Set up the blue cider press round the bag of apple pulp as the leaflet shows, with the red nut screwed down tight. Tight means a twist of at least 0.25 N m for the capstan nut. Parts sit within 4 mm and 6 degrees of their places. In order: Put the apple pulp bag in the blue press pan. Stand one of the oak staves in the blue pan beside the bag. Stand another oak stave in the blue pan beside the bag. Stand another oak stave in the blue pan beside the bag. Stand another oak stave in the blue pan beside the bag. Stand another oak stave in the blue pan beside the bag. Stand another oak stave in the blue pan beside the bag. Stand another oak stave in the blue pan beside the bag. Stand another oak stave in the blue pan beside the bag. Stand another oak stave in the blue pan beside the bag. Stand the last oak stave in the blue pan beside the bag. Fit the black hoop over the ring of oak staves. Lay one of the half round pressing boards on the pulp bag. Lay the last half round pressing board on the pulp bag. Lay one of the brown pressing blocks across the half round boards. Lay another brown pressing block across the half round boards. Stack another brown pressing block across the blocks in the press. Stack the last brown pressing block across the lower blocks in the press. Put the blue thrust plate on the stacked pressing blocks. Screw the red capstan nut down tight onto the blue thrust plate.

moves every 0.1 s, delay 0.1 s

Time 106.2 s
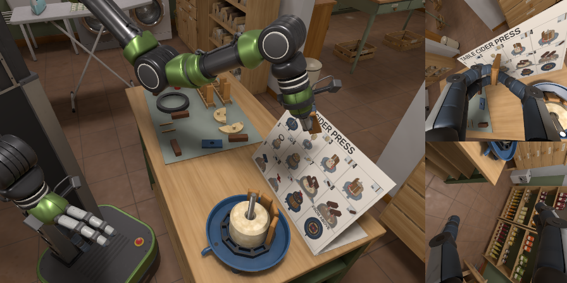C542 R441638325571564471559423476126t500425646i512574647m488574647e336617368 L561600381543581541503544410005t500509644i512487646m488487646e470583417

L463495426477477517500
L462502428477477517500
L463513431477479516500
L466525438479480515500
L470540448481484512500
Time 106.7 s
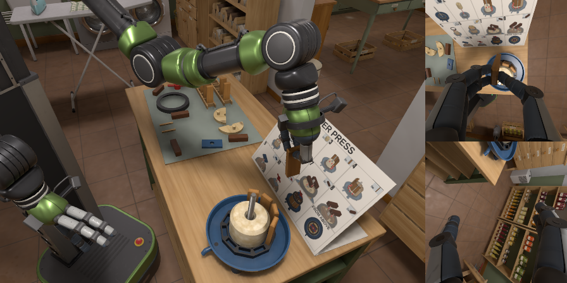C542 R441638325571564471559423476126t500425646i512574647m488574647e336617368 L546603351511597521525518405005t500509644i512487646m488487646e471574407

L475556458485487510500
L481569469488490507500
L487577480492493505500
L491576489494496503500
L495569496
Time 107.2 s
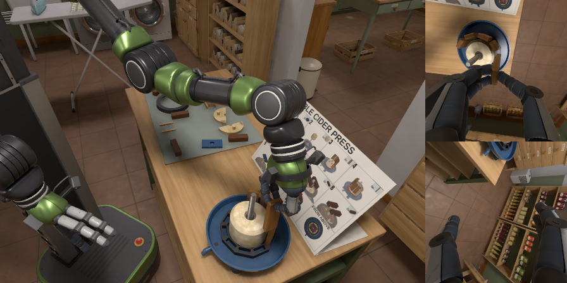C542 R441638325571564471559423476126t500425646i512574647m488574647e336617368 L538629338498600507538507408005t500509644i512487646m488487646e467578407

L497556499498499500500
L499543501
L499530502
L499516502
hold
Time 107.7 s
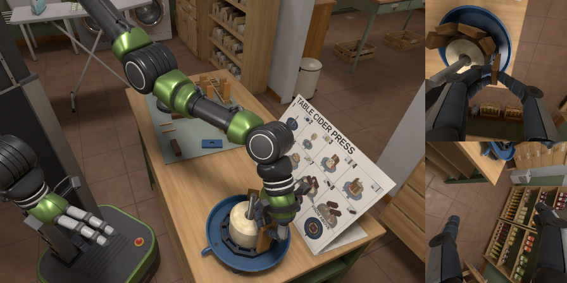C542 R441638325571564471559423476126t500425646i512574647m488574647e336617368 L537647337497600505538506408005t500509644i512487646m488487646e467578406

Lt500473485i500528485
hold
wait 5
L499499502
L499499503
hold
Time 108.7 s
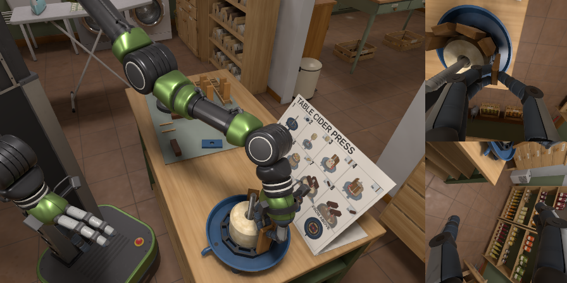C542 R441638325571564471559423476126t500425646i512574647m488574647e336617368 L537648337498600505538506408005t500509644i512487646m488487646e467579407

hold
hold
L497502505501500500500
L496505508502501500500
L495511508503501500500
L497515505
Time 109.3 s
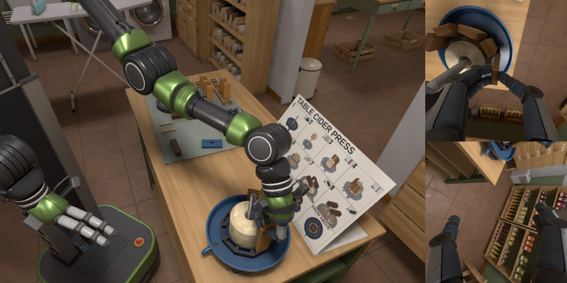C542 R441638325571564471559423476126t500425646i512574647m488574647e336617368 L537648338498600506538507408005t500509644i512487646m488487646e466580407

L498516502
L499515501
L498510502
hold
L499501502
